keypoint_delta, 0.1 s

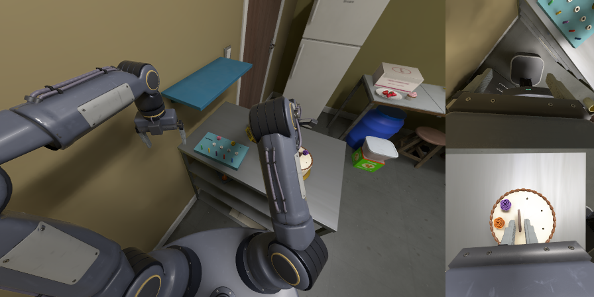R 362 558 468, 44 87 -21, -43 0 -90, 18. L -197 386 351, 0 100 0, 99 0 13, 110. Base. Camera 695, 0 77 64, 100 0 0

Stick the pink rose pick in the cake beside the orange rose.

R465491515489510529471510489 L500500500500500501500500501 B500500500
